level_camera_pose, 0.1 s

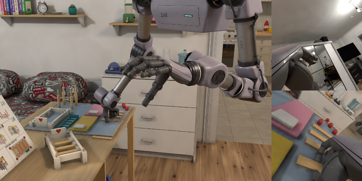R -158 675 1641, 1 100 1, 34 -2 94, 8, tips 16 29 108, 22 61 109, 5 43 74, -11 40 66, -27 38 59. L 1 202 716, -78 54 -30, 42 83 37, 96, tips 15 12 123, 26 -105 124, 5 -106 125, -16 -106 122, -40 -102 103. Base. Camera 679, 0 28 96, 100 0 0
R461669660501600501534498594008t500500500i500500500m500500500r500500500l500500500 L500550429422554470542583537096t500500500i500500500m500500500r500500500l500500500 B500500500

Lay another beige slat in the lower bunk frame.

R461669660501600501534499594000t500503499i500496498m500500497r500500497l500500497
